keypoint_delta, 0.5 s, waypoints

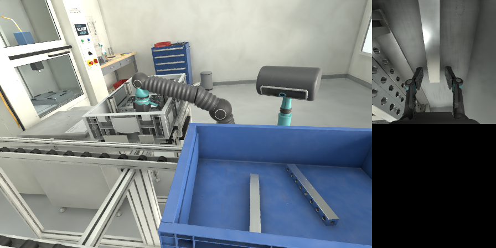R -261 441 888, -13 99 8, -27 5 -96, 50. Camera 1330, -5 46 89, 99 11 0

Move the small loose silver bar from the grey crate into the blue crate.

R500501500489502463511498537
